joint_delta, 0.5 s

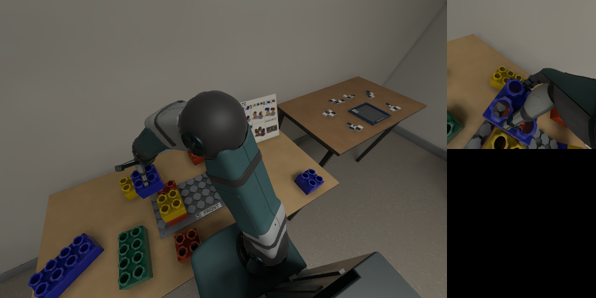R joints -32 19 115 16 29, 488 298 258, -21 21 -95, 97 14 -19, 85, tips 15 -2 126, 21 97 126, 4 98 126. Torso joints 627. Base. Camera 11 141 856, 60 -27 -75, -41 -91 0

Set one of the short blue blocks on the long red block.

R550477528502461485t501514502i500490502m500494500 B500500500
